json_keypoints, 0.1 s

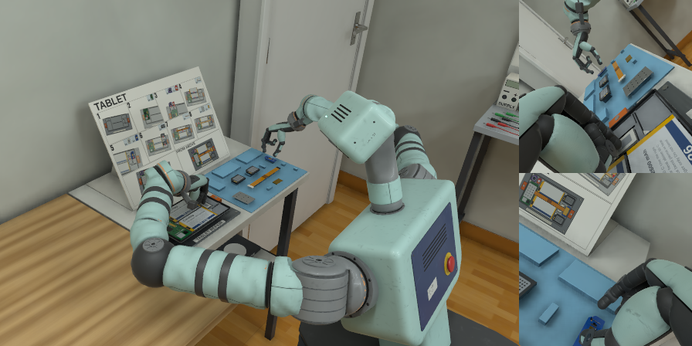R 643 -370 30, -1 34 -94, 100 0 -1, 16, tips 13 20 104, 13 59 105, 5 37 62. L 621 -17 26, 2 -32 -95, -8 94 -32, 0, tips 18 -37 67, 15 -40 104, 5 -37 62. Base. Camera -104 866 814, 46 -73 -52, -81 -58 10
{"right": {"points": [643.9, -410.9, 143.3, 625.2, -370.4, 30.5, 660.9, -370.2, 30.3], "thumb": [12.6, 19.6, 104.3], "index": [13.1, 59.1, 105.4], "middle": [5.1, 36.8, 62.1]}, "left": {"points": [618.6, 21.9, 139.1, 620.4, -7.5, 22.3, 622.0, -26.4, 28.8], "thumb": [17.8, -37.2, 67.3], "index": [14.7, -39.8, 104.4], "middle": [5.2, -36.7, 62.3]}, "base": [0.0, 0.0, 0.000]}

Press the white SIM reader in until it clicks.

{"right": {"points": [642.5, -410.1, 145.2, 624.3, -370.0, 32.2, 659.6, -369.8, 32.1], "thumb": [12.9, 19.6, 104.4], "index": [13.0, 58.8, 105.5], "middle": [5.0, 37.0, 62.2]}, "left": {"points": [616.8, 28.4, 158.2, 619.1, -0.7, 41.4, 620.7, -19.5, 47.8], "thumb": [17.8, -37.3, 67.4], "index": [14.6, -39.3, 103.8], "middle": [5.1, -36.1, 62.5]}, "base": [0.1, 0.1, 0.000]}
